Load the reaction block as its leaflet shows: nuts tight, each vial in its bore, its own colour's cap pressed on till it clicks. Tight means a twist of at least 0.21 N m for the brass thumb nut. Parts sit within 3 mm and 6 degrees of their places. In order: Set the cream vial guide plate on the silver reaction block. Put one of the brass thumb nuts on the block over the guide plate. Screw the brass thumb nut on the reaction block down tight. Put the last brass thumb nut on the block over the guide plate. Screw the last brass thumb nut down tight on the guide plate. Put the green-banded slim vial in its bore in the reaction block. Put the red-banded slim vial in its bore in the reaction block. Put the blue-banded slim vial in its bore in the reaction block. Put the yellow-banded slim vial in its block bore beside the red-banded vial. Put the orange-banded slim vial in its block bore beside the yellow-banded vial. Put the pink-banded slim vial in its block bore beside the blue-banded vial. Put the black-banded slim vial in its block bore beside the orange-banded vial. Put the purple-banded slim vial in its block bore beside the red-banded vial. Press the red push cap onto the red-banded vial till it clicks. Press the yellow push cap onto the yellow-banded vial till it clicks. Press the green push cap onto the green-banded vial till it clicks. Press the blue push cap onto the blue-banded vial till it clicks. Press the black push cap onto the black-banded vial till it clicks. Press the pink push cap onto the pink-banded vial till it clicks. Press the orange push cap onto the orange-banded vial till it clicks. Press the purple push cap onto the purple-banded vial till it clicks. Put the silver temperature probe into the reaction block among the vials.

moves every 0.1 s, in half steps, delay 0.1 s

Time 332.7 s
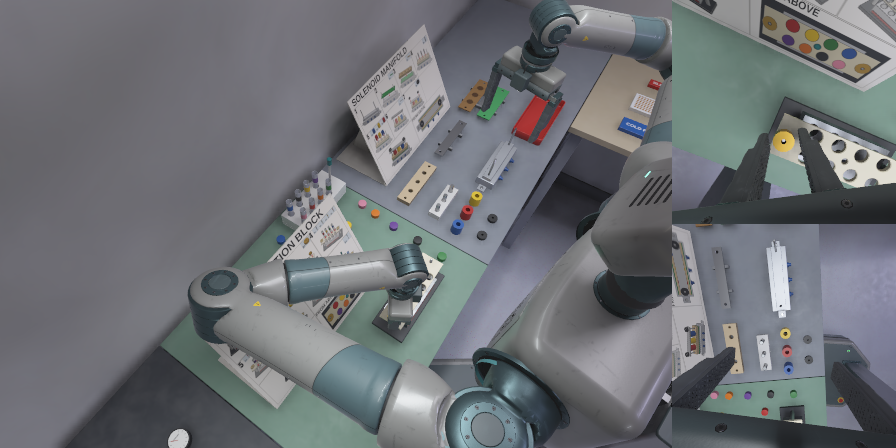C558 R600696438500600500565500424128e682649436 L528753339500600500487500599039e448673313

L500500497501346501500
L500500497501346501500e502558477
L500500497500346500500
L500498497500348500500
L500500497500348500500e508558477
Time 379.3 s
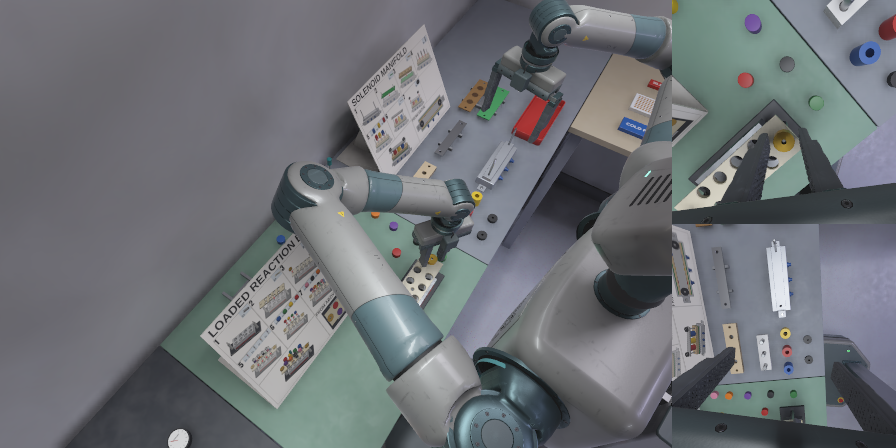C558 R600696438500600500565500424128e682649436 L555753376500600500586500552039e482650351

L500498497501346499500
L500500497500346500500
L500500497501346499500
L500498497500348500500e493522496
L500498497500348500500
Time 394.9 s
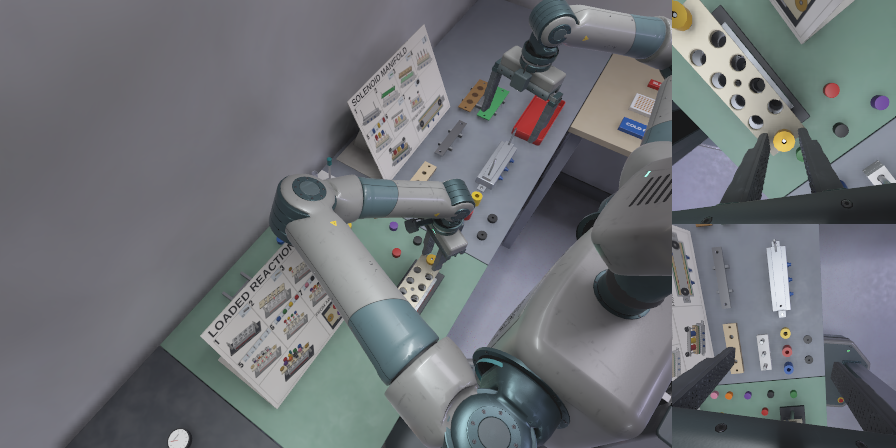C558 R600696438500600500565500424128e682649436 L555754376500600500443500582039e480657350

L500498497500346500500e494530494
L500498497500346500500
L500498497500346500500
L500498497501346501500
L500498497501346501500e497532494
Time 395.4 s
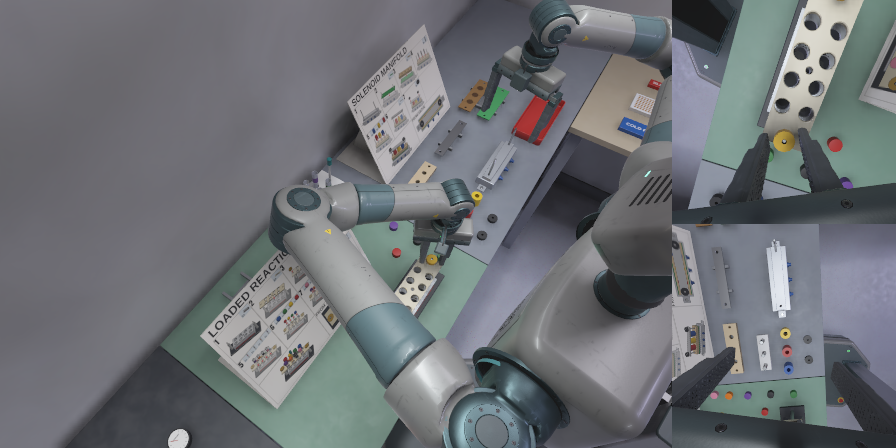C558 R600696438500600500565500424128e682649436 L555754376500600500400500494039e479663348

L500500497501346501500
L500498497500346500500
L500500497500348500500e498536493
L500498497500354500500
L500498497500392500500
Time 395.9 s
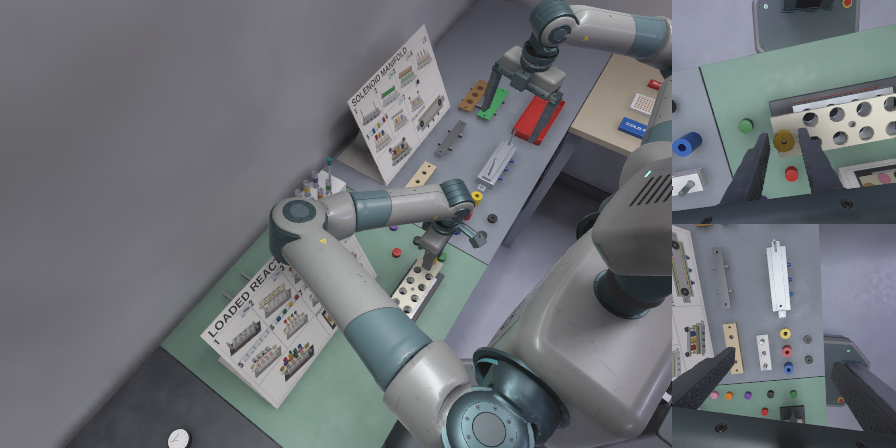C558 R600696438500600500565500424128e682649436 L555754376500600500454500411039e478670347

hold
hold
hold
hold
hold
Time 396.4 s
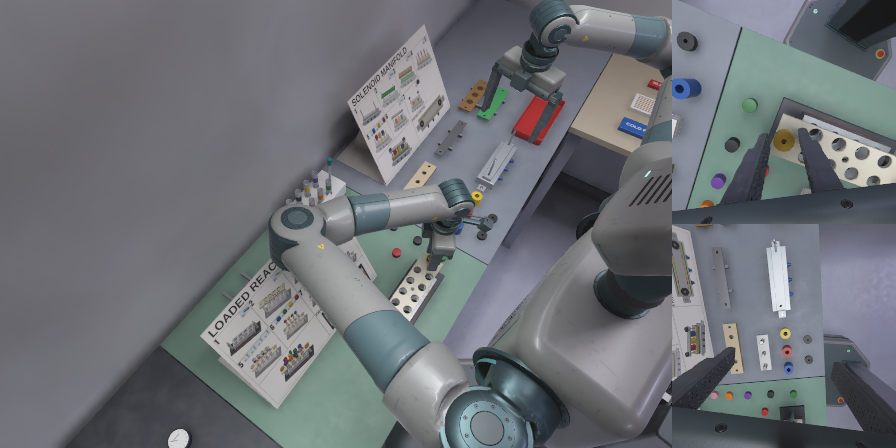C558 R600696438500600500565500424128e682649436 L555754376500600500489500401039e477672346

L500500497501488501500
L500500497501478501462
hold
L500500497500486500500
hold
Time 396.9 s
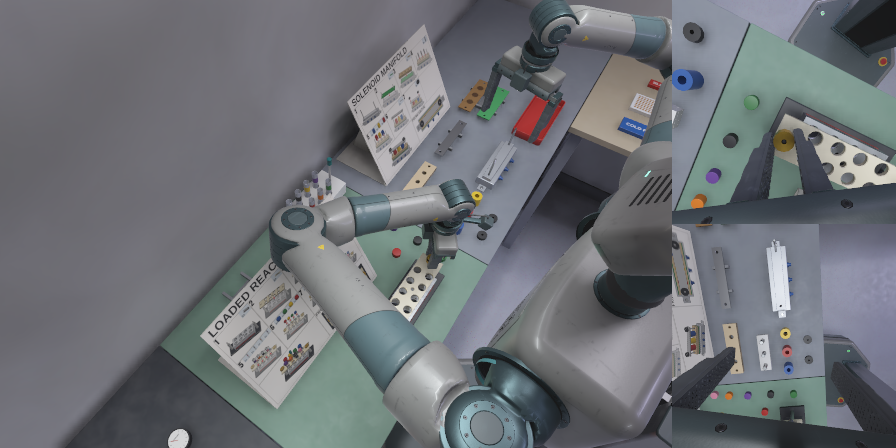C558 R600696438500600500565500424128e682649436 L555754376500600500499500400027e477673346

L500500497500506500500
L500500497500546500500
L500500497500592500500e502470507
L500500497500628500500
L500500497500646500500
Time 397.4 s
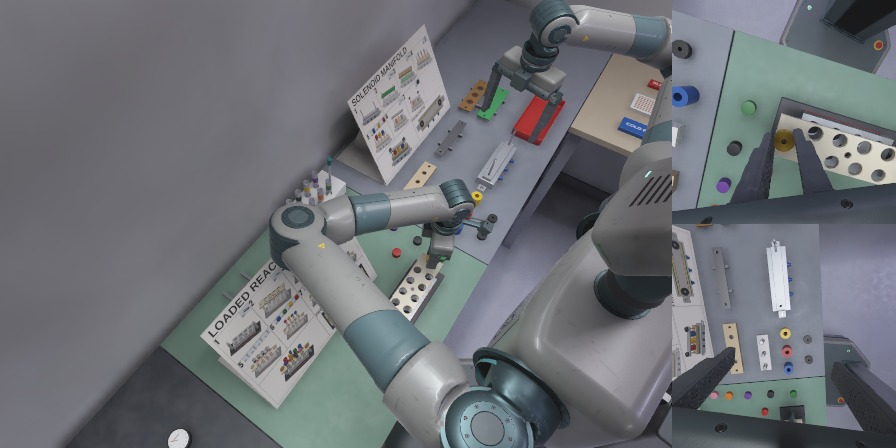C558 R600696438500600500565500424128e682649436 L555754376500600500464500407027e478670347

L500500497500652500500
L500500497500656500500
L500500497500656500500e507462510
L500500497500656500500
L500500497500656500500
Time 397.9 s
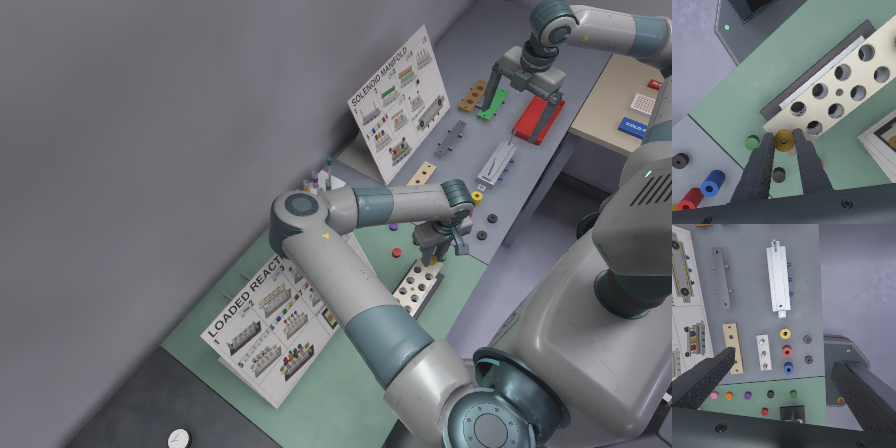C558 R600696438500600500565500424128e682649436 L555754376500600500401500483027e479663348

L500500497500656500500
L500500497500658500500
L500500497500658500500e511472508
L500500497500658500500
L500500497500656500500
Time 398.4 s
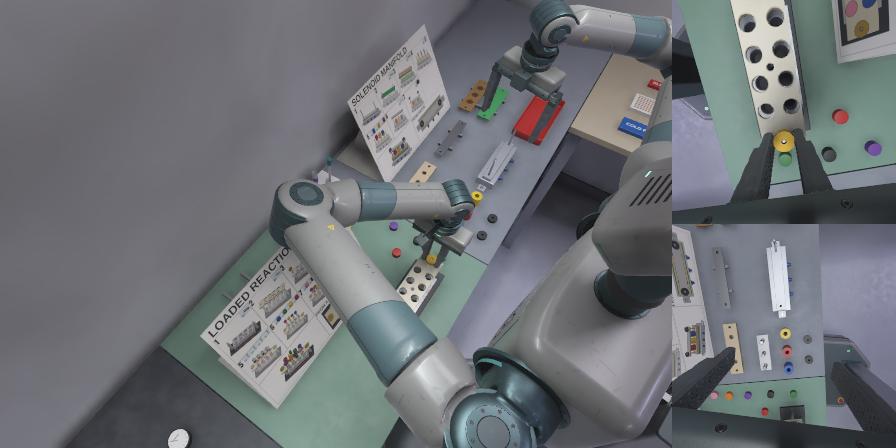C558 R600695438500600500565500424128e682649436 L555754376500600500436500577027e480657350

L500500497500656500500
L500500497500656500500e510470507
L500500497501656501500
L500500497501656501500
L500498497501656501500
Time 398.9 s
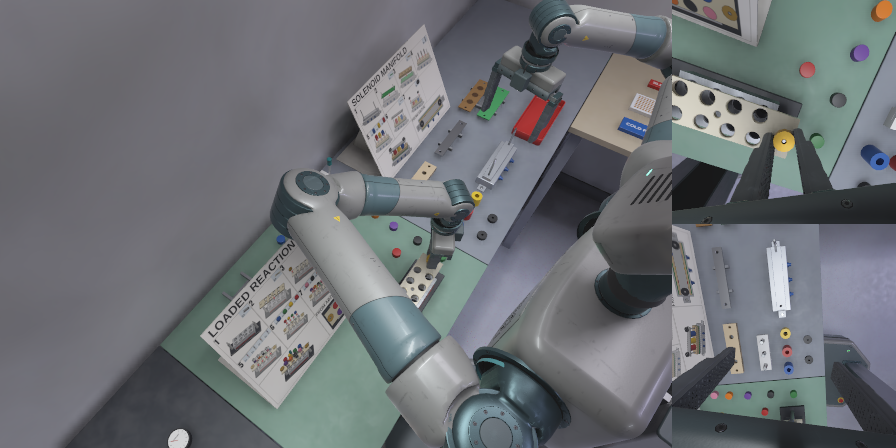C558 R600696438500600500565500424128e682648436 L555754376500600500534500594027e482652351

L500498497500658500500
L500498497500658500500
L500498497500658500500
L500498497500656500500e511480505
L500498497500656500500
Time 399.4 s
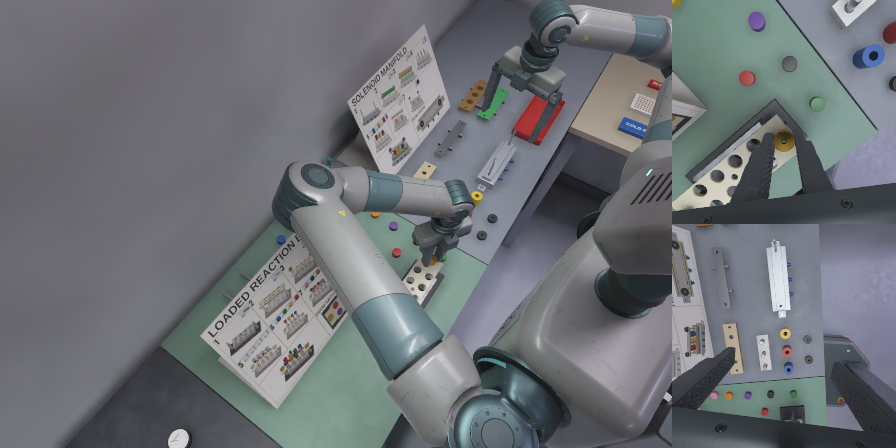C558 R600696438500600500565500424128e682648436 L555754376500600500599500517027e484648352

L500498497500656500500
L500498497500656500500
L500498497500656500500e514482505
L500498497500650500500
L500498497500610500500
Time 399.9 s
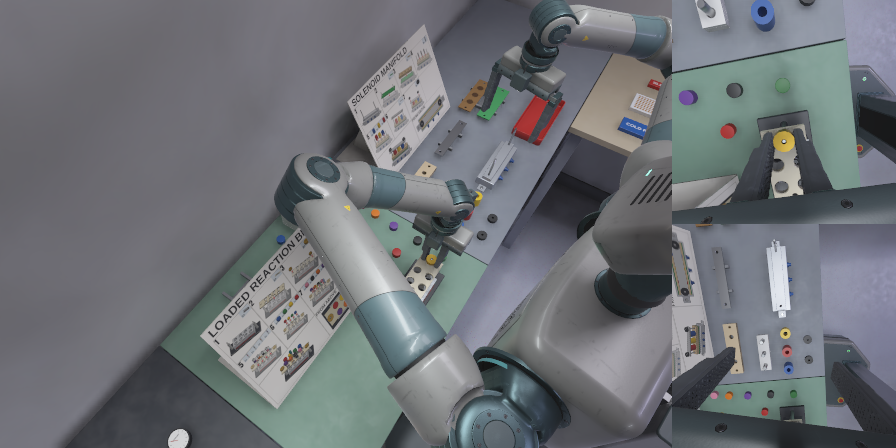C558 R600696438500600500565500424128e682649436 L555754376500600500565500424027e486644353

L500498497500566500515
L500498497500528500512
hold
hold
L500498497501492501500
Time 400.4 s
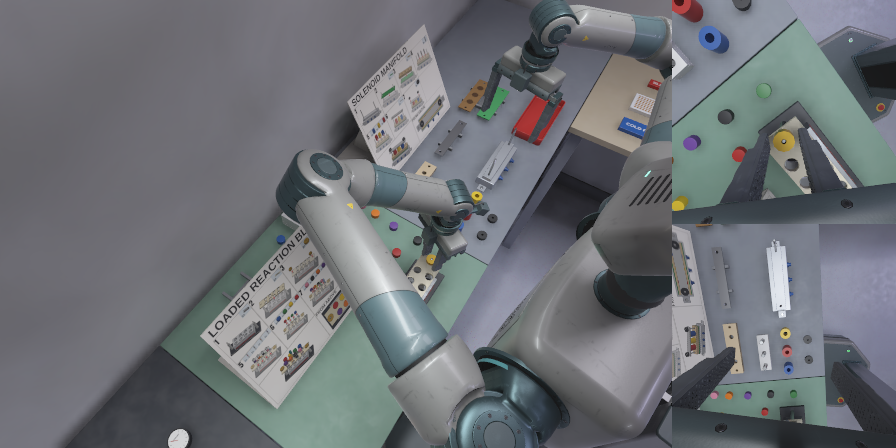C558 R600696438500600500565500424128e682649436 L555754376500600500540500409039e486643353

L500498497501454501500
L500498497500408500500
L500498497501372499500
L500500497501354499500e496516499
L500500497500348500500
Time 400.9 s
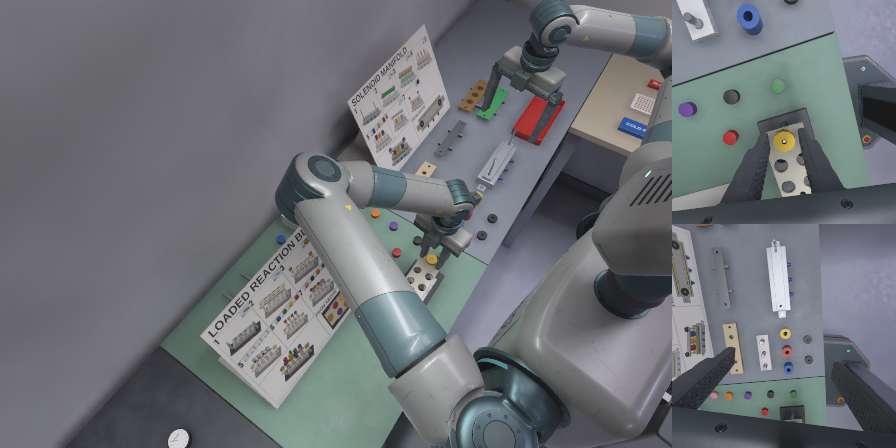C558 R600696438500600500565500424128e682649436 L555754376500600501583500444039e485645352

L500500497500344500500
L500498497500344500500
L500498497500344500500
L500498497501344499500e489522495
L500498497501344499500
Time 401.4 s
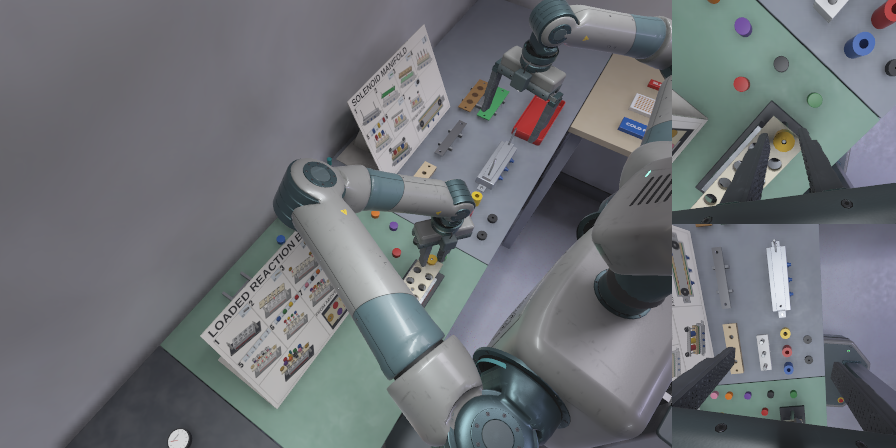C558 R600696438500600500565500424128e682649436 L555754376500600500590500543039e484649352

L500498497501344499500
L500498497500342500500e494522497
L501498496500342500500
L501500496500342500500
L500500497501344499500
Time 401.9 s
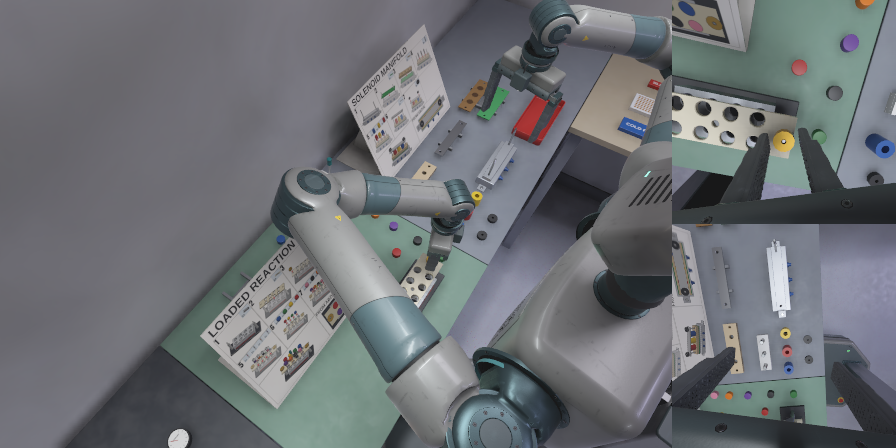C558 R600696438500600500565500424128e682649436 L555754376500600500507500600039e482653351

L500498497501344499500e491524494
L500498497501344499500
L500498497500344500500
L500498497500344500500
L500498497500352500500
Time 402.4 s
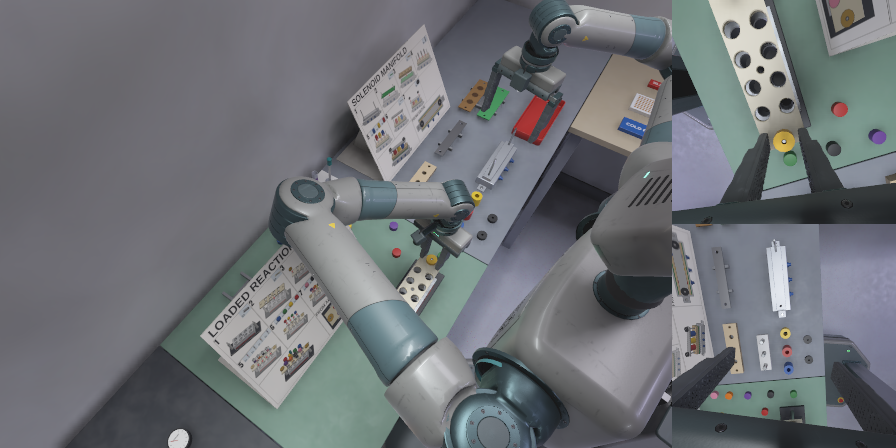C558 R600696438500600500565500424128e682649436 L555754376500600500417500556039e480658350

L500498497500390500500
hold
L500500497500472500500
hold
hold
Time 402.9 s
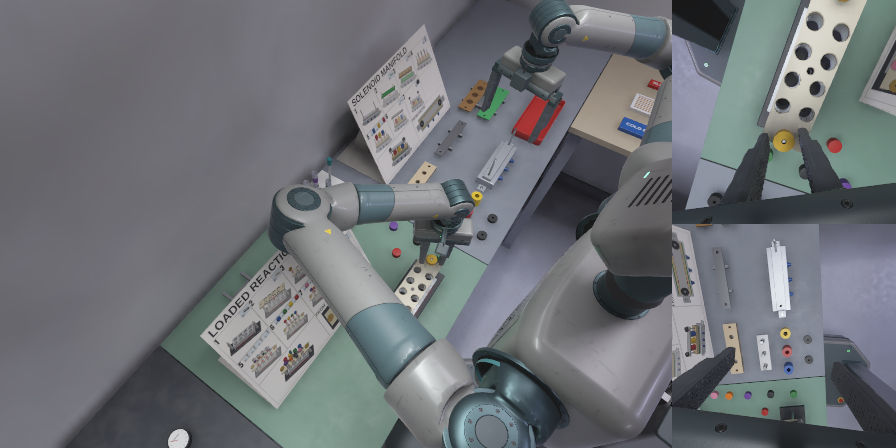C558 R600696438500600500565500424128e682649436 L555754376500600500401500511039e479661349

L500498497
L500498497501498501500
L500498497501490501500
L500498497501480501500
L500500497500480500500
hold
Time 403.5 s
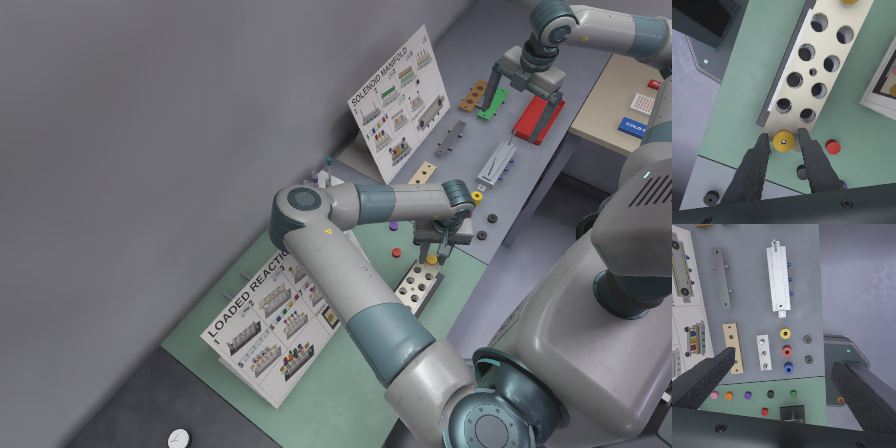C558 R600696438500600500565500424128e682649436 L555754376499600500400499505039e479662349

hold
L500498497501498499462
hold
hold
hold
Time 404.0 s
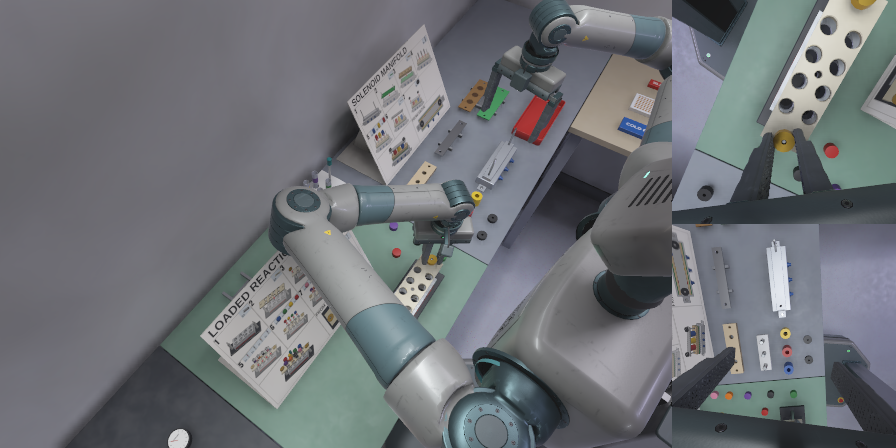C558 R600696438500600500565500424128e682649436 L555754376500600500400500501027e479662349

L500498497500508500500
L500498497500546500500e504482504
L500498497500590500500
L500498497500626500500
L500498497500642500500
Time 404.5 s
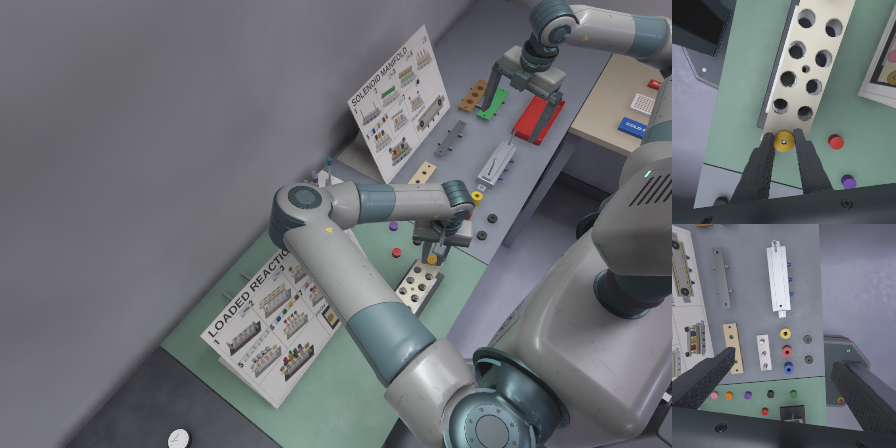C558 R600696438500600500565500424128e682649436 L555754376500600500407500536027e480659349

L500498497500650500500
L500498497501652501500e511472508
L500498497501652501500
L500498497501652501500
L500498497501652501500
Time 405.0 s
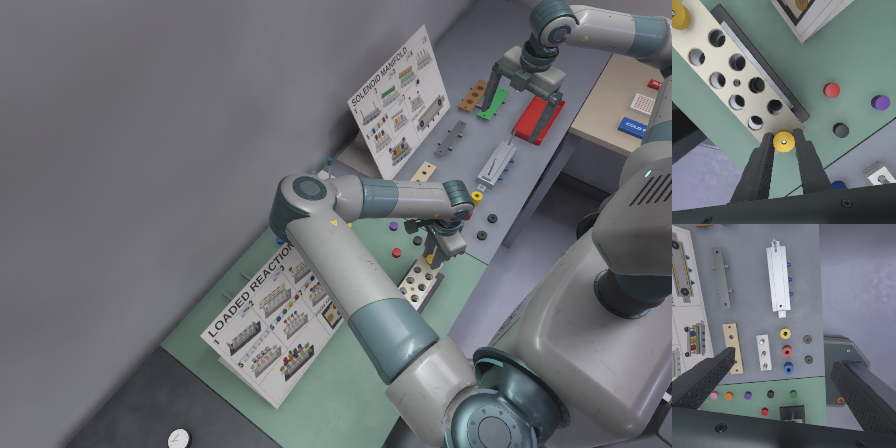C558 R600696438500600500565500424128e682649436 L555754376500600500480500598027e481654350

L500498497501654501500
L500498497501654501500e513474507
L500498497501654501500
L500498497501652501500
L500498497501652501500
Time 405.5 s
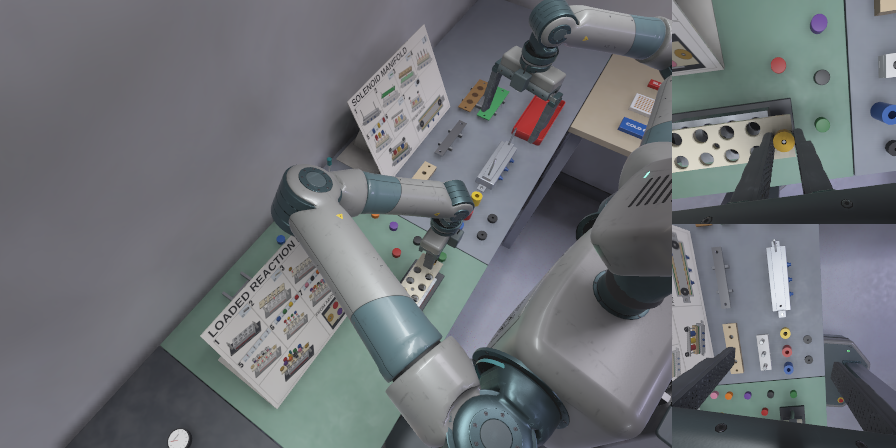C558 R600696438500600500565500424128e682649436 L555754376500600500574500568027e483650351

L500498497501652501500e513476507
L500496497501652501500
L500496497501654501500
L500496497500654503500
L500496497500654503500
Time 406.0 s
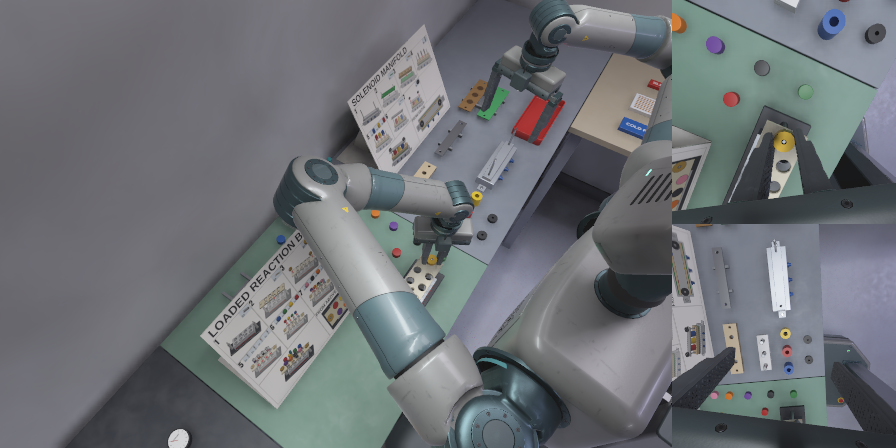C558 R600696438500600500565500424128e682649436 L555754376500600501596500473027e485646352

L500496497500646503500
L500496497500608500500
L500496497500564500500
hold
hold
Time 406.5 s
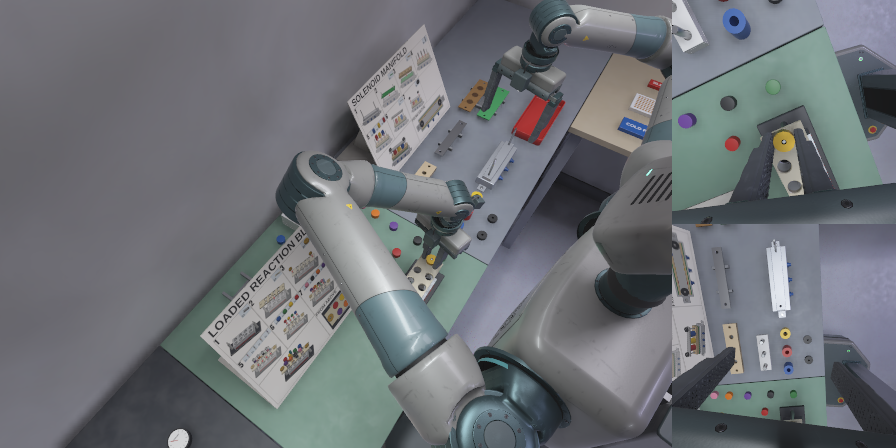C558 R600696438500600500565500424128e682649436 L555754376500600500559500419027e486644353

hold
hold
hold
L500498497500502500514
L500498497500502500511
hold
